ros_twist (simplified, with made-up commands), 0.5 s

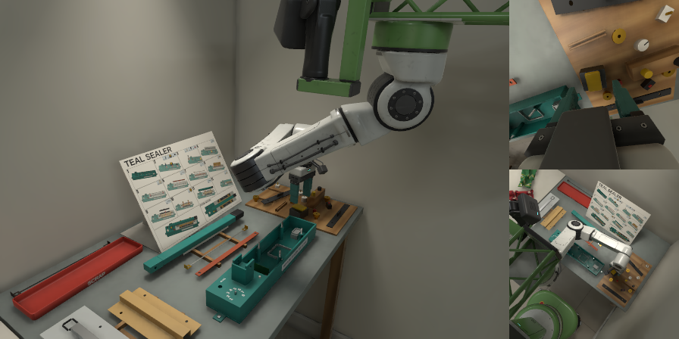R 632 -242 88, 0 0 -100, -17 -99 0, 67. Base. Camera 208 762 617, 49 -79 -37, -84 -54 3

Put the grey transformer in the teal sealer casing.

twist: {linear: {x: 0.000, y: 0.000, z: -0.023}, angular: {x: 0.00, y: 0.00, z: 0.00}}
gripper: {position: 0.067}
cmd_vel: {linear: {x: 0.000, y: 0.000}, angular: {z: 0.000}}
